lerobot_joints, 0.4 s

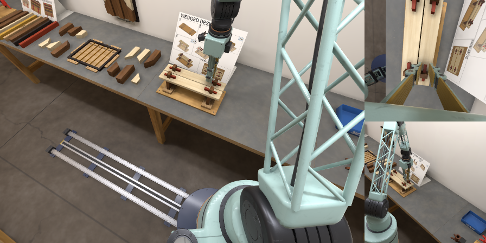R joints -1 36 119 0 25 -59, 686 11 149, 0 0 -100, 86 -51 0, 26. Torso joints 227. Base. Camera 47 205 780, 51 -4 -86, -7 -100 0
{"j1.pos": -0.9, "j2.pos": 35.9, "j3.pos": 119.3, "j4.pos": 0.0, "j5.pos": 24.6, "j6.pos": -58.5, "grip.pos": 15, "t1.pos": 226.5, "forward.pos": 0.0, "left.pos": 0.0, "turn_left.pos": 0.0}

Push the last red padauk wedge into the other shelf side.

{"j1.pos": -0.9, "j2.pos": 30.1, "j3.pos": 117.3, "j4.pos": 0.0, "j5.pos": 32.5, "j6.pos": -58.5, "grip.pos": 15, "t1.pos": 226.6, "forward.pos": 0.0, "left.pos": 0.0, "turn_left.pos": 0.0}
